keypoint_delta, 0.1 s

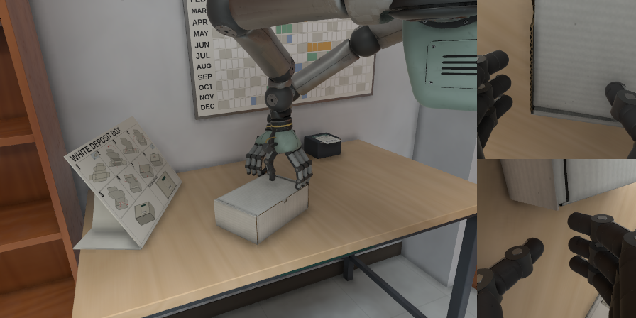R 42 439 1040, -39 77 -50, -55 -64 -54, 22, tips 0 -21 145, 23 19 146, 0 19 146, -23 19 147. L 119 395 883, 8 99 -6, -74 10 67, 87, tips 0 55 145, 23 -50 147, 0 -50 147, -23 -50 147. Base. Camera 511, -2 35 94, 100 6 0

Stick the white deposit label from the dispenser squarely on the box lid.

R523461515502502501497496496t500498500i500502500m500502500r500502500 L484474507491498508499502500t500502501i500497500m500496500r500497500 B500500500
